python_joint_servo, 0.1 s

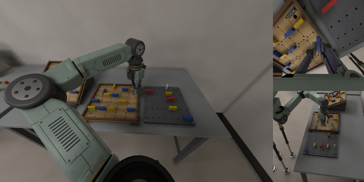R joints -62 110 77 107 66 95 -11, 674 34 114, 0 -1 -100, -60 -80 1, 11. Torso joints 577. Base. Camera 239 5 494, 74 4 -67, 6 -100 0
arm.servo_j([-1.088, 1.928, 1.343, 1.865, 1.156, 1.663, -0.197])
arm.gripper.move(0.011)
torso.move(0.577)
base.move(0.000, 0.000, 0.000)

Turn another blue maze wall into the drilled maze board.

arm.servo_j([-1.190, 1.928, 1.352, 1.841, 1.169, 1.671, -0.226])
arm.gripper.move(0.000)
